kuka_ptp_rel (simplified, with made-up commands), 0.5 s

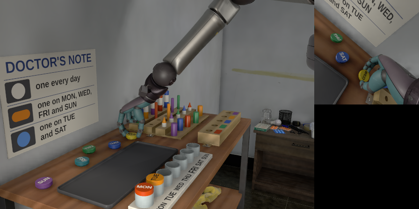R joints 46 86 38 76 50 -17 -97, 645 -179 19, 0 0 -100, 99 -14 0, 33, tips 15 21 124, 24 70 125, 6 69 125, -10 40 66, -21 39 59. Torso joints 804. Base. Camera 320 747 362, 24 -94 -24, -97 -25 0

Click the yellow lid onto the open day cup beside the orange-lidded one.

PTP_REL {A1 0.41, A2 -1.94, A3 0.42, A4 2.72, A5 -0.02, A6 -0.74, A7 0.49}
GRIP(15.7)
SET_thumb({thumb_x 3.2, thumb_y 26.5, thumb_z -14.2})
SET_index({index_x -2.3, index_y -17.3, index_z -5.3})
SET_middle({middle_x -0.7, middle_y -15.2, middle_z -6.8})
SET_ring({ring_x 0.0, ring_y 0.0, ring_z -4.4})
SET_little({little_x 0.5, little_y 0.1, little_z -3.0})
